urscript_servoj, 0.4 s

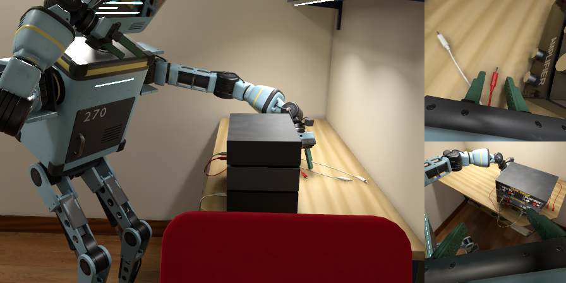R joints 116 42 -29 130 -75 90 20, 353 -106 447, 32 70 -63, 94 -33 12, 110. L joints 103 40 -89 48 -60 47 -54, 726 332 36, 45 -46 -76, -72 -70 0, 36. Torso joints 391. Base. Camera 1164 -887 551, -53 78 -32, 83 56 -1
servoj([2.0192, 0.7277, -0.5109, 2.2774, -1.3007, 1.5670, 0.3555]) # right
rq_move(0) # right
servoj([1.8029, 0.6945, -1.5587, 0.8354, -1.0493, 0.8157, -0.9396]) # left
rq_move(171) # left
set_torso([0.391])
set_base([0.000, 0.000, 0.0000])

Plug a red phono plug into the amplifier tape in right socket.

servoj([2.0183, 0.7279, -0.5104, 2.2776, -1.3006, 1.5666, 0.3552]) # right
servoj([1.7959, 0.6856, -1.5566, 0.8238, -1.0503, 0.8105, -0.9447]) # left
